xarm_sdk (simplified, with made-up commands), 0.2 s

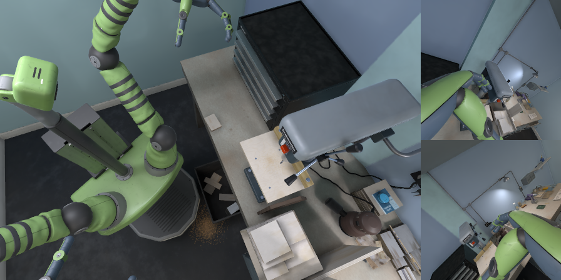R 387 -83 1707, -23 89 -40, 97 25 -1, 118, tips 15 -28 141, 23 110 144, 6 110 144. L 160 423 1705, 74 -50 -45, -53 -85 9, 118, tips 15 27 141, 23 -110 144, 6 -110 144. Camera 503 84 2145, -27 28 -92, 73 68 -1
right.set_servo_cartesian([386.6, -82.5, 1707.0, -179.1, -66.7, 103.5])
right.set_gripper_position(850)
right.move_thumb(15.1, -27.7, 140.8)
right.move_index(23.2, 110.2, 143.8)
right.move_middle(6.2, 110.4, 143.8)
left.set_servo_cartesian([159.6, 423.3, 1705.2, 169.2, -62.5, -22.3])
left.set_gripper_position(850)
left.move_thumb(15.1, 27.5, 140.9)
left.move_index(23.2, -110.2, 143.8)
left.move_middle(6.1, -110.3, 143.7)

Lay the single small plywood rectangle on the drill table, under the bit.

right.set_servo_cartesian([391.7, -73.7, 1703.5, -182.8, -65.9, 106.9])
left.set_servo_cartesian([156.0, 427.1, 1690.3, 169.8, -61.8, -22.5])
left.move_thumb(15.1, 24.0, 141.9)
left.move_index(23.2, -106.2, 143.8)
left.move_middle(6.1, -106.3, 143.7)
